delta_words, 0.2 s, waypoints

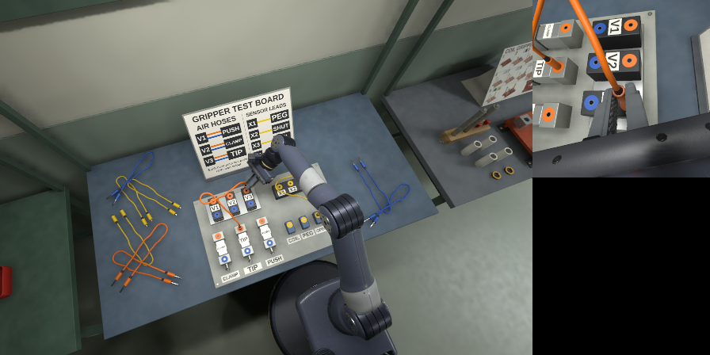R -42 966 373, -58 71 -40, -57 0 82, 13. Base. Camera 1086, 3 92 39, 100 -3 0

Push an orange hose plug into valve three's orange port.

R right 1 down 5 tipaway 0 close 13
